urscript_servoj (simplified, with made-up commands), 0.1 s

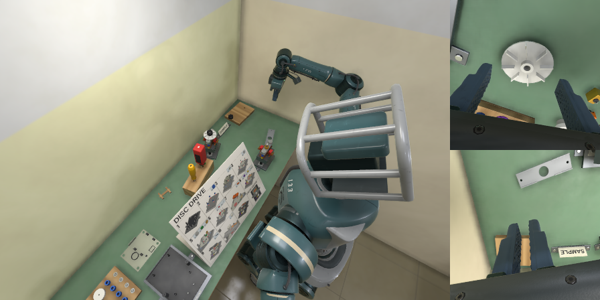R joints 111 68 -95 93 -81 104 9, 449 -400 252, 0 0 -100, -29 96 0, 11. L joints 108 127 -114 106 -105 68 7, 219 622 45, 25 12 -96, -41 91 0, 76. Torso joints 364. Base. Camera 66 405 958, 40 -44 -80, -75 -66 -1
right: servoj([1.9352, 1.1816, -1.6620, 1.6152, -1.4180, 1.8092, 0.1511])
right: rq_move(229)
left: servoj([1.8812, 2.2130, -1.9829, 1.8507, -1.8278, 1.1917, 0.1205])
left: rq_move(79)
set_torso([0.364])
set_base([0.000, 0.000, 0.0000])

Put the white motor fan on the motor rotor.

left: servoj([1.8777, 2.2085, -2.0196, 1.8180, -1.7974, 1.1454, -0.0045])
set_base([0.000, 0.000, 0.0002])
